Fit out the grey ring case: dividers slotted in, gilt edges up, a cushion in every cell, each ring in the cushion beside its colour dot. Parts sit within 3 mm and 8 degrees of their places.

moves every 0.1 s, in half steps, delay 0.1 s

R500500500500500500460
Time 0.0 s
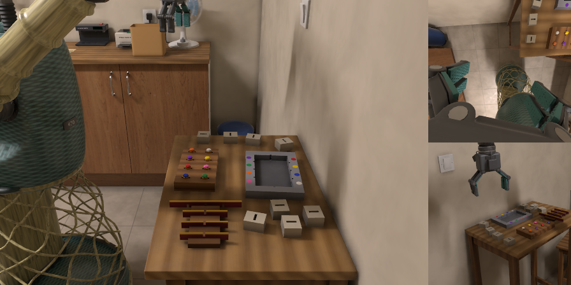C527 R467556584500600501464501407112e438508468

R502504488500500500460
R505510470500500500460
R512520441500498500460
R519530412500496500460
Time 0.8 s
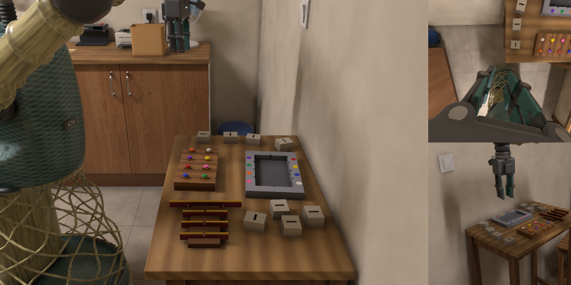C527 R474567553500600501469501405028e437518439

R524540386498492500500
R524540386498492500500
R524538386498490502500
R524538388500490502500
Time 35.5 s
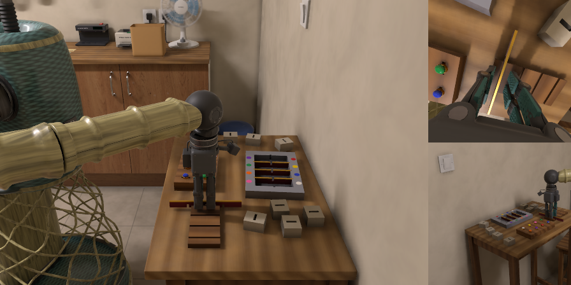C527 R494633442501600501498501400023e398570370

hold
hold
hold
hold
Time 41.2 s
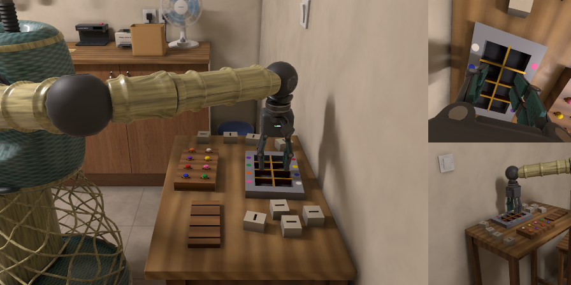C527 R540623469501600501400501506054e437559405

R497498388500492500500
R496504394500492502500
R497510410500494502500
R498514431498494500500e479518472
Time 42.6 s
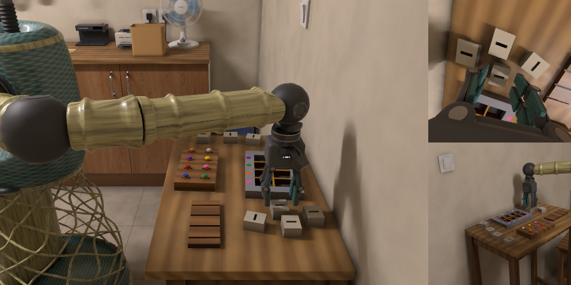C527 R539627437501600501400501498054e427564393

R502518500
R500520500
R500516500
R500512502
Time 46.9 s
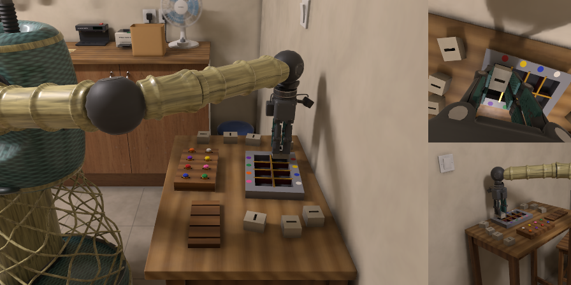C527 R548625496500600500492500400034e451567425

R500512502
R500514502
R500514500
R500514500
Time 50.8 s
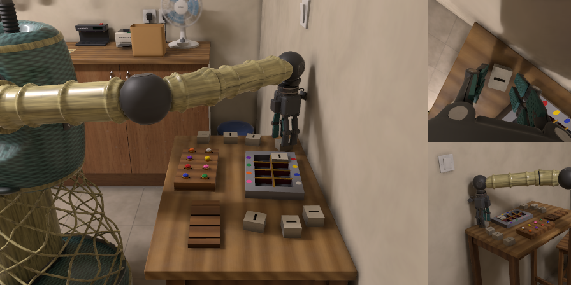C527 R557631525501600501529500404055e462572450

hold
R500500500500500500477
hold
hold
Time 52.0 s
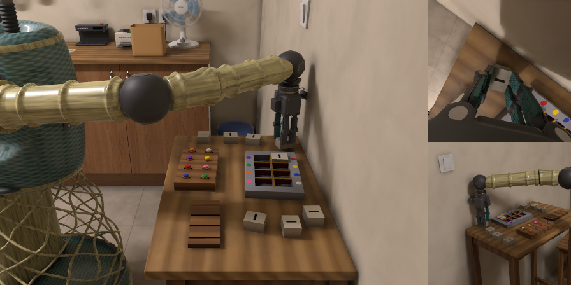C527 R557627524501600501528500404034e461569450

R473442467500508500500
R457458442500518500500
R442474423500526502500
R437490416502528502500
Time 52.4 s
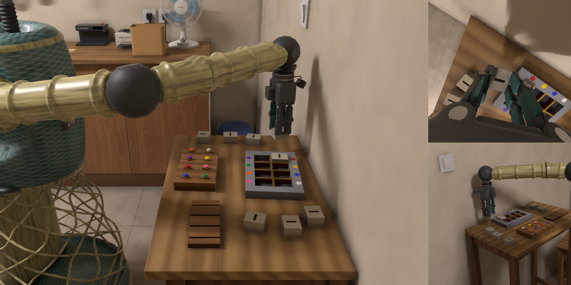C527 R548617513502600500516500401034e455563436

R441500421501530504500
R451512435499530504500
R462518451500526502500
R477522470500516502500
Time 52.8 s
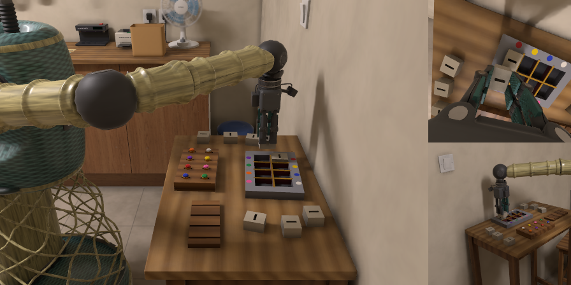C527 R537619499502600500495501400034e447562419

R490520486500508502500
R496514497
hold
hold
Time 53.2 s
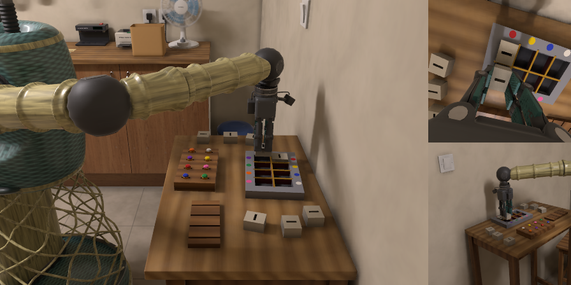C527 R535622497501600500492500400034e446563417

hold
hold
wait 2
R500510500
R498522502
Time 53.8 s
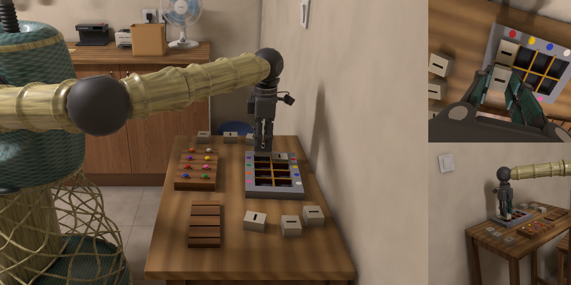C527 R535622497501600500492500400034e446563417

R498522502
R500516500
R500514500e501514496
R500516500
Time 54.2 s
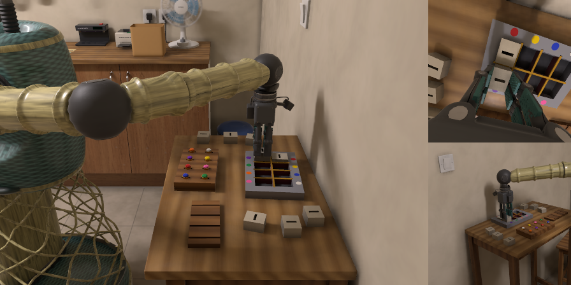C527 R535627497501600500492500400034e446566416

R500516500
R500512502
R500510502
R500508500
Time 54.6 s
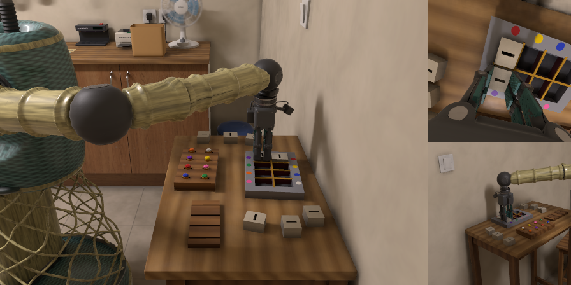C527 R535630497501600500492500400034e447567416

hold
hold
R500502500500500500515
hold
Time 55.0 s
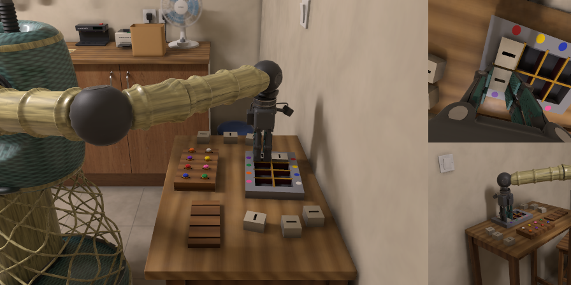C527 R535630497501600501492501400034e447568416

hold
hold
hold
hold
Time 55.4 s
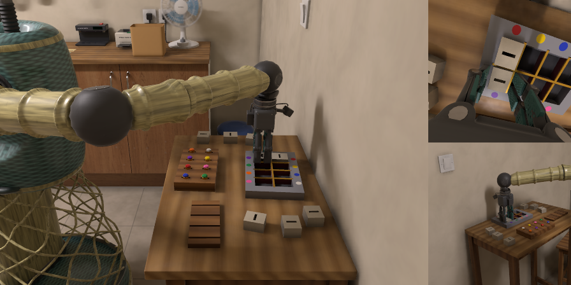C527 R535631497501600501492501400049e447568416

R499480506500502500506
R497460516
R495458554500506500500
R494470594500510500500
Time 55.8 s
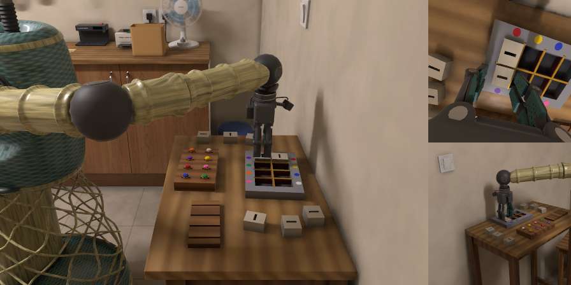C527 R535624502501600501489501401055e448564419

R494486617500514500500
R492496616500514500500
R490506602500514500500
R492514582500514500500
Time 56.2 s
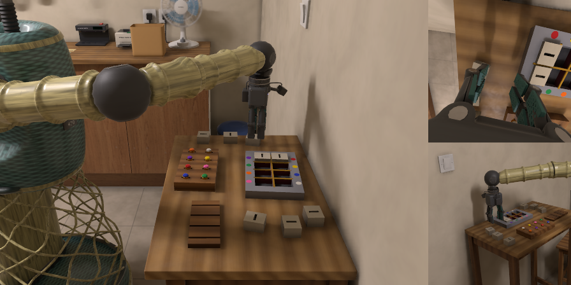C527 R533623526500600500479500402055e455562435

R495522550500510500500
R498522522
R499514506
R500504502
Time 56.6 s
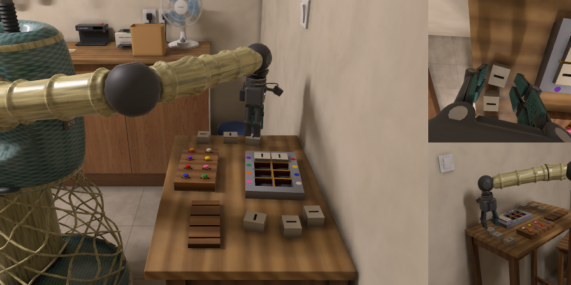C527 R533627533500600500475500403055e457563441

hold
hold
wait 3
R500508500
R500518500
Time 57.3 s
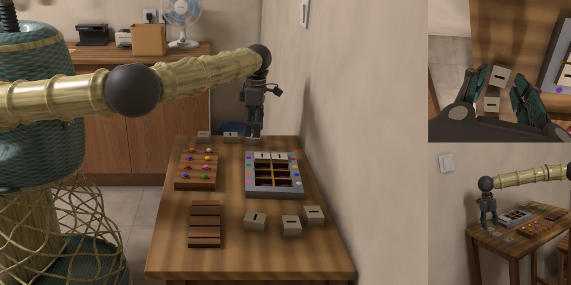C527 R533627533500600500475500403055e457564441

R500522500
R500518500
R500510500
R500506500
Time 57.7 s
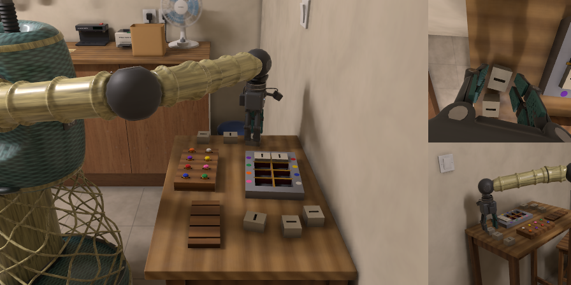C527 R533631533500600500475500403055e458565440

hold
R500500502500500500477
hold
hold
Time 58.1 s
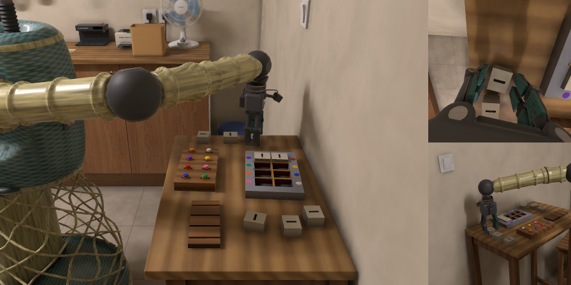C527 R533632534500600500475500403049e458566441

hold
R498502500500500498495
hold
hold
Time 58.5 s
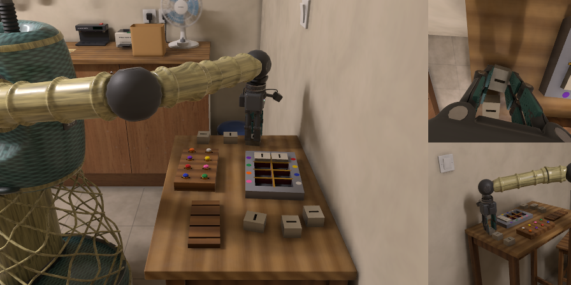C527 R533632533501600500475501403034e458565440

R500502500
hold
hold
R500478500
R501454494
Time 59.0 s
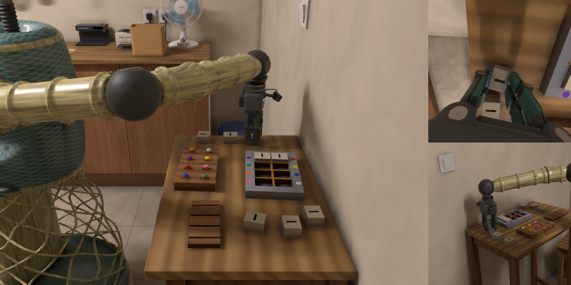C527 R533630533501600500475501403034e457565440

R508434467500498500500
R515432436500496502500e482480464
R523452403502494502500
R528482383500492500500
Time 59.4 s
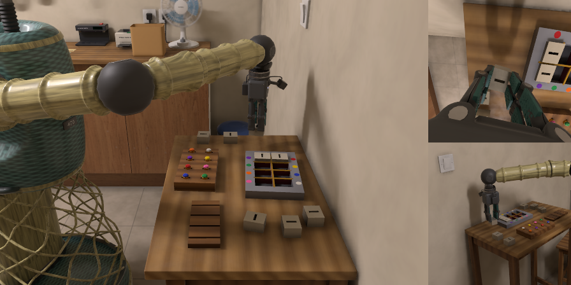C527 R536617520501600501477501403034e454560433

R530496375500490500500
R530500375500490500500
R530500375500490500500
R529502381498490500500
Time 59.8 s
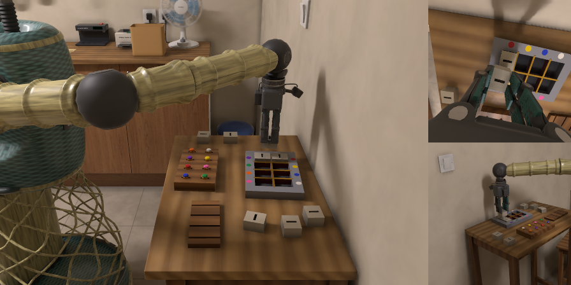C527 R542617493501600502485502401034e447562419

R524508397498490500500
R518516420498492500500
R513520449498494500500
R506522477
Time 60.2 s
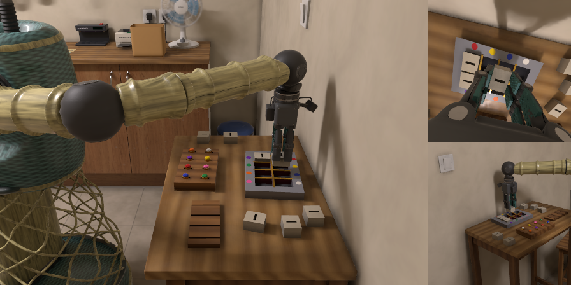C527 R546620475501600501491501400034e444565412

R501514494
R500504500
hold
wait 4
R500512500
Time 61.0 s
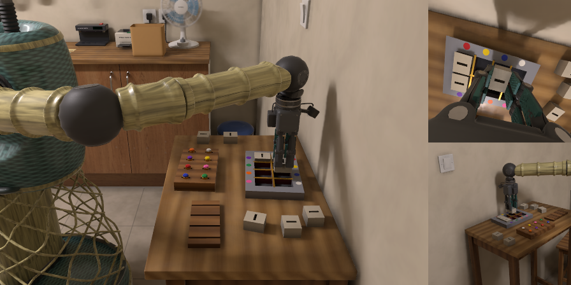C527 R547622474501600501491501400034e444565412

R502522500
R502522500
R500516502
R498514502
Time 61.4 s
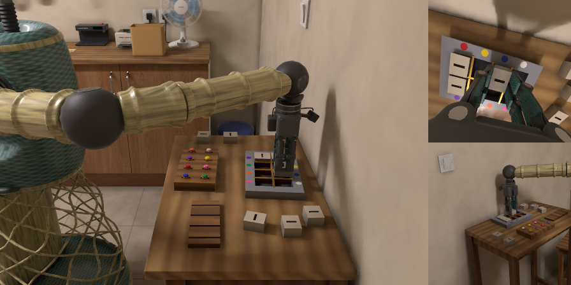C527 R547626474501600501491501400034e444568412

R500514500
R500514500
R500512500
R500510500
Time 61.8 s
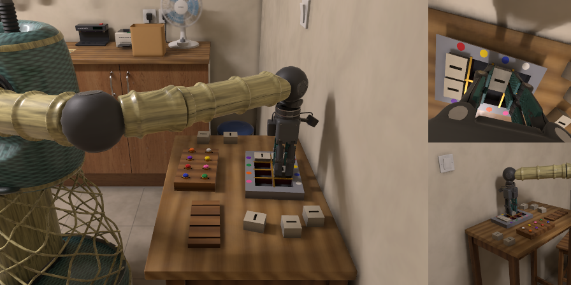C527 R547629474501600501491501400034e444569412

R500508500
hold
hold
R500502502500500500515
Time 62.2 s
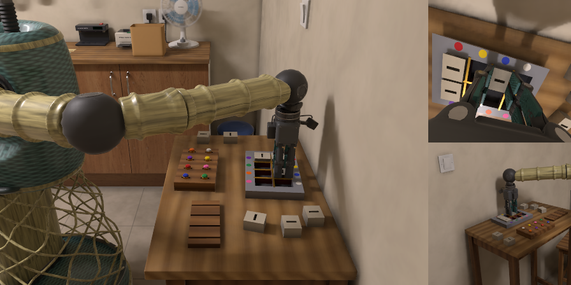C527 R547630474501600500491501400034e444569412

hold
hold
R500498500
hold
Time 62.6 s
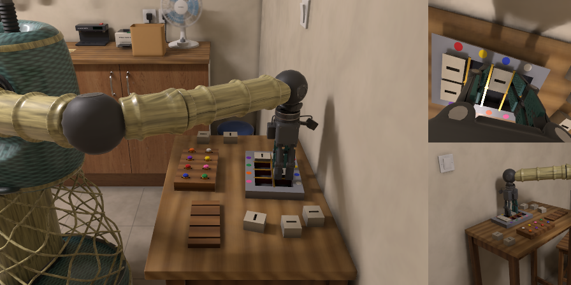C527 R547630474501600500491501400049e444570412

hold
hold
R498484500500500500506
R495468491
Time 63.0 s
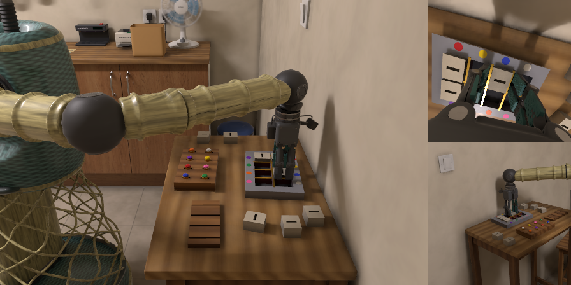C527 R547629474501600501491501400050e444569412

R482460462500502500500
R465466431500506500500
R457480407502510500500e445496430
R452494400502512502500e440504427
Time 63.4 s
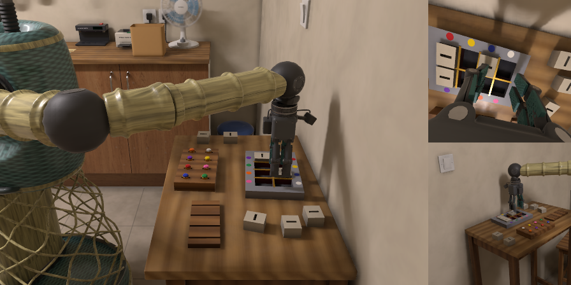C527 R540622461501600501487501401055e436566401

R452500400500512502500e435506428
R452498400500512500500
R452500402500512502500
R457504409500512502500
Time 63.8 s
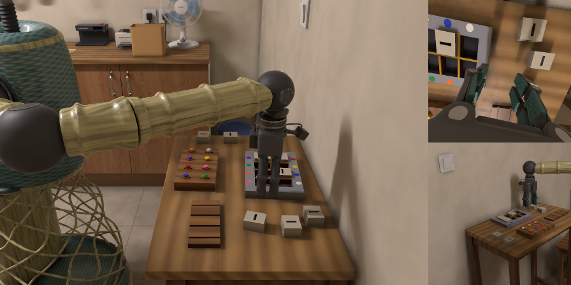C527 R530622439501600501478501402055e422567387

R466510427500512502500
R473514443500510500500
R483518467
R493518484
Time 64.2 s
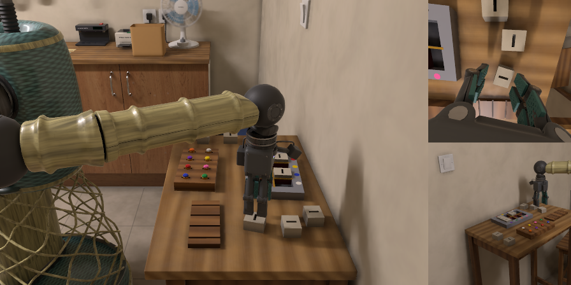C527 R524626426501600501472502404055e413568379

R498512498498500502500
hold
hold
hold
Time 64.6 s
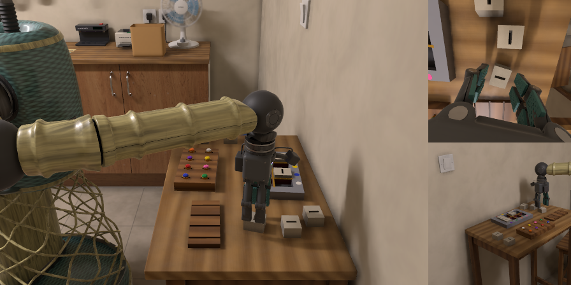C527 R523627426501600500472501404055e413568379

R500500500
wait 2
R498508500500502500500
R498518500
R498520500500502500500
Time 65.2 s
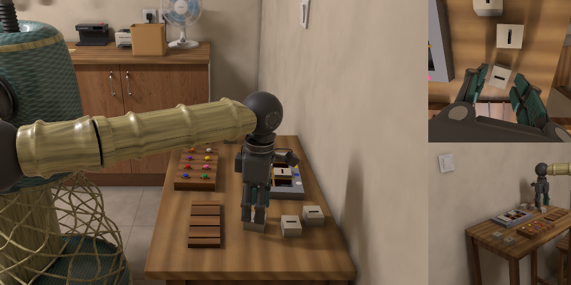C527 R523629425501600500471501404055e413569379

R500518502
R500510502
R500504502
R500500500500500500477
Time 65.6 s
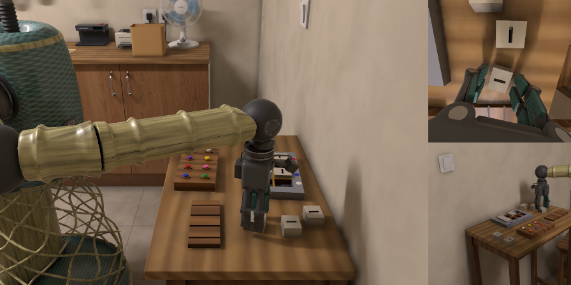C527 R523632425500600500470501405055e413570379

hold
hold
R500500502
R500500502500500500494
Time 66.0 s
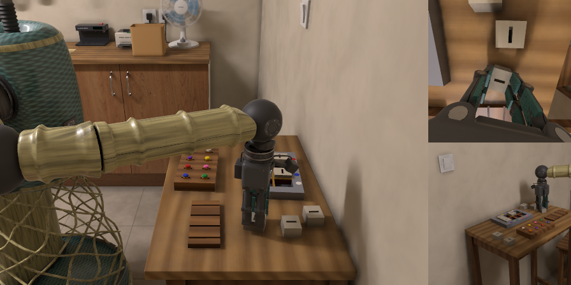C527 R523632425500600500470501405035e413570379

hold
hold
R500500500500500500506
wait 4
R500478502
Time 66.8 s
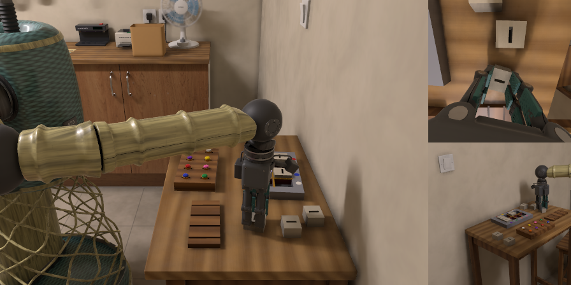C527 R523632425500600500470501405034e413570379

R501454504
R504436523500498500500
R510436548500496500500e523476522
R517454578500492500500e537484533
